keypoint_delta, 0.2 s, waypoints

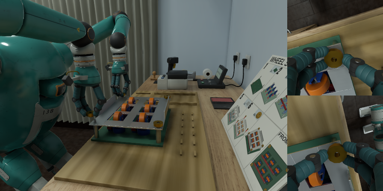R -176 214 555, 0 100 1, -90 -1 43, 19, tips 0 -18 145, 12 19 146, -12 18 146. L -109 234 838, 1 100 -2, 53 1 84, 18, tips 0 18 145, 12 -17 146, -12 -17 146. Base. Camera 1083, -1 29 96, 100 4 0

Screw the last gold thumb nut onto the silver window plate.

R501500505488500514511500483t500523489i500482493m500481493 L500501500492500488508500513t500481491i500514495m500517493 B500500500
